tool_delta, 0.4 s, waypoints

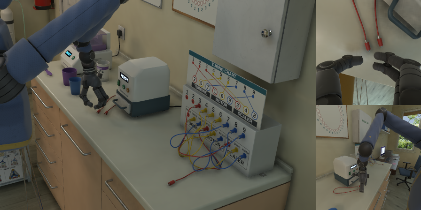R -265 967 1943, 14 99 -10, 82 -17 -55, 24, tips 0 -25 159, 15 23 160, -15 22 160. Base. Camera 1909, 2 44 90, 100 -5 0

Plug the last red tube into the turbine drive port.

R534498512500500501494t500503499i500498499m500499499 B500500500
